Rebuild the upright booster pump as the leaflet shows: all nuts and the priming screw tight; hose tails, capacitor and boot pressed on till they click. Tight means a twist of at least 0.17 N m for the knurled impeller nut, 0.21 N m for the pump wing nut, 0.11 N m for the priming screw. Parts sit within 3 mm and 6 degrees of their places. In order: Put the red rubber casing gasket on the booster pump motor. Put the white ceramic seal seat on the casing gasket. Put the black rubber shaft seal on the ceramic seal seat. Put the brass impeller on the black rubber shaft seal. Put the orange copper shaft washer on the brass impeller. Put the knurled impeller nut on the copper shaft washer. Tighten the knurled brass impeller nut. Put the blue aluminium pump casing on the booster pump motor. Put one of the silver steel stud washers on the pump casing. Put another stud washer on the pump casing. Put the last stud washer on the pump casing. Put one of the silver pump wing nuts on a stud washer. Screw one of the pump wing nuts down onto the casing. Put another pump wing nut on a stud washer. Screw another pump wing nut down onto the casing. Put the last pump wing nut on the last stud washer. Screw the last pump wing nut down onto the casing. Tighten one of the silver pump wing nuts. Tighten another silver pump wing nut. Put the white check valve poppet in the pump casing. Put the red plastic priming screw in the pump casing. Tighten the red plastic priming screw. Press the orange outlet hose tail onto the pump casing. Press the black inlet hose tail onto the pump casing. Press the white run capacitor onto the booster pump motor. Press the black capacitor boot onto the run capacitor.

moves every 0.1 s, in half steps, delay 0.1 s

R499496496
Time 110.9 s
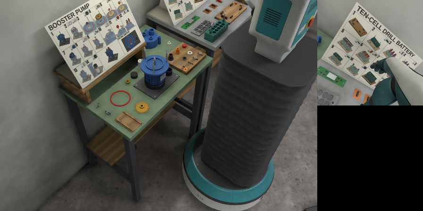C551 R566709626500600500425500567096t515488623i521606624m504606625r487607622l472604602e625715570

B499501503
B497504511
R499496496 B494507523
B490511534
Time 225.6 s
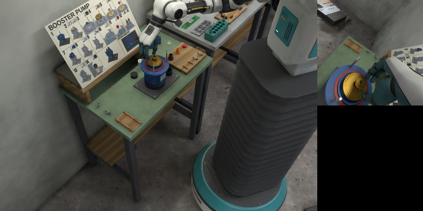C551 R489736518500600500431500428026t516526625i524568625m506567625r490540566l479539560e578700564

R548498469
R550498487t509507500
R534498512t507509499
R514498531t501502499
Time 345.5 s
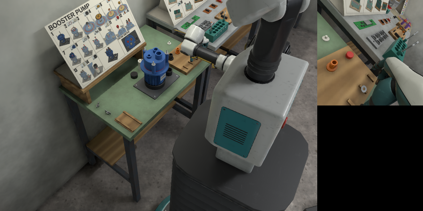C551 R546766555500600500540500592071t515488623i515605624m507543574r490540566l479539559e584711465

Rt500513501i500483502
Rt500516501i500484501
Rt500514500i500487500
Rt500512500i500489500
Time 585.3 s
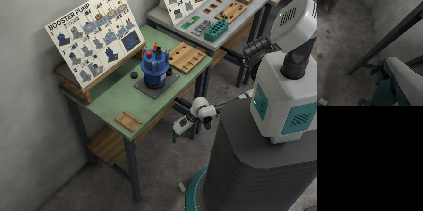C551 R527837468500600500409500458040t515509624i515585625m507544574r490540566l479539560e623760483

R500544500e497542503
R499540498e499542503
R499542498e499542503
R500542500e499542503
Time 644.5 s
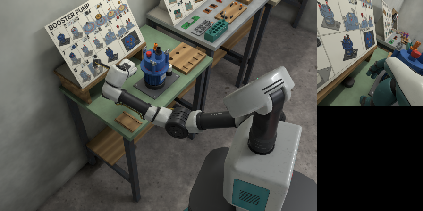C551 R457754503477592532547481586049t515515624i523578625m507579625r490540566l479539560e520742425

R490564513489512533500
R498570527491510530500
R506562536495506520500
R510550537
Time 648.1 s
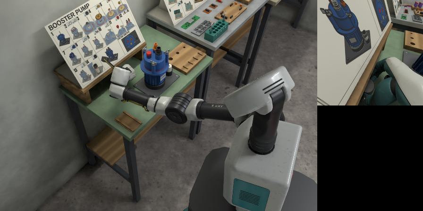C551 R450776521459587529557500582032t515521625i524568626m506569625r490540566l479539560e520734437

R502496497t502516496m500494498r500500497l501500497
R506488487i499490497r500500497l501500497
R512480477t501513497i498491497
R518476464t501511498i498492498m500496499r500500497l500500498
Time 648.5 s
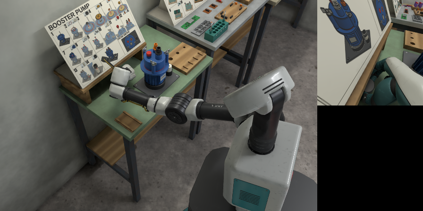C551 R450776520459587528557500582030t515523624i524568626m507568625r490540562l479539556e520735437

R519476458l500500498
R518480455t502512498r500501497l500501498
R515482460t502514497m499495498l500501498
R511488474t502516496i499491497m499494498r500501498
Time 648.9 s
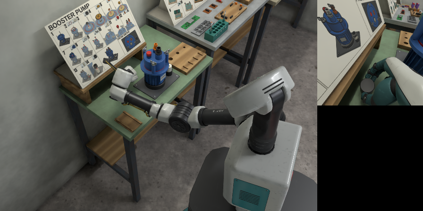C551 R454772513459586528557500582030t515522624i524568626m507568625r490540559l479539553e524744432

Rt501511498i499492498m500496499l500501499
Rr500501499
Rl500501499
R499496497r499501499l500501499
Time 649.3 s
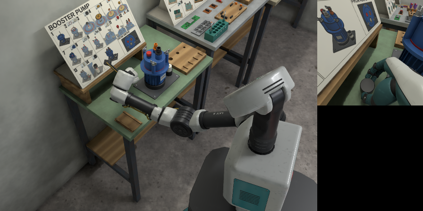C551 R455771510459587528557500582030t515522624i524568626m506568625r490541557l478541551e525746430

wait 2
R501498487500490500500
R504500474501480498500
R505502465501472498500
R505502465501470498500
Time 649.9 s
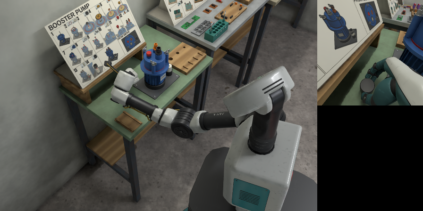C551 R455772509458587527554500584030t515522624i524568626m506568625r490542556l478542551e526749429

R504508470501472498500
R504514474501476498500
R502514482
R501512491500494500500
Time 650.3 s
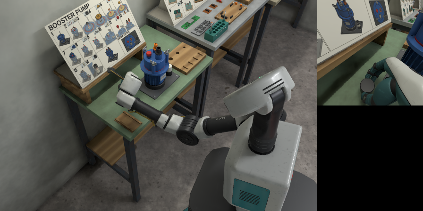C551 R455774502455587519536499593030t515522624i524568626m506568625r490542556l478542551e532756425

hold
hold
hold
Rt501509498i499494498m500498499r500501500
Rt500503500i500498500m500499500
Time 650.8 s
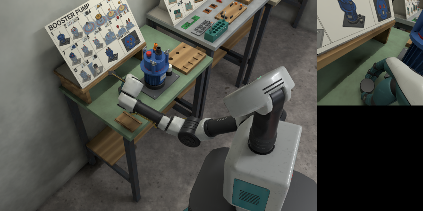C551 R455776501454587517533499594030t515522624i524568626m506568625r490542556l478542551e533757425

Rt500499500i500501500m500501500r500499500
Rt500497500i500503500m500503500r500499500
Rt500495500i500505500m500505500
Rt500493500i500510500m500509500r500500503l500499504
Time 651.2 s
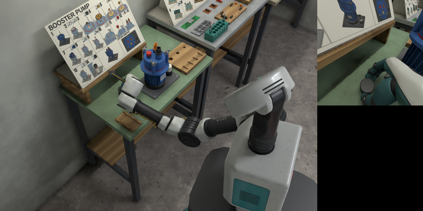C551 R455776501454587517533499594033t514521625i524569626m507569625r490542556l478542551e533757425

Rt500496500i500507500m500507500r500499504l500499503
Rr500499507l501498505
Rt501501500l500500503
Rr500500504l500501503
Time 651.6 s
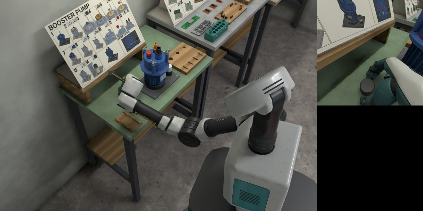C551 R455776502454587517533499594048t514515625i524578626m507578625r490540561l478540554e533757425

R501496498499500497500r500500502l500500502
R498496499494500487500r500500502
R496494500490500475500
R493496500488500467500r500500501l501500501
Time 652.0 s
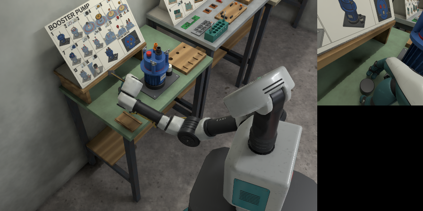C551 R455776502457589516533499594047t515516625i524578626m507578625r490540565l478540558e532756425

R493498500485500463500
R494498501485502463500
R497494501486502466500l500499501
R499494497493500477500
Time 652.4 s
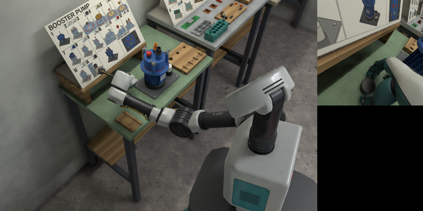C551 R455777502478597508534500594047t515516625i524578626m507578625r490540566l479540559e522744429

hold
hold
R501496498500500500500
R501496498
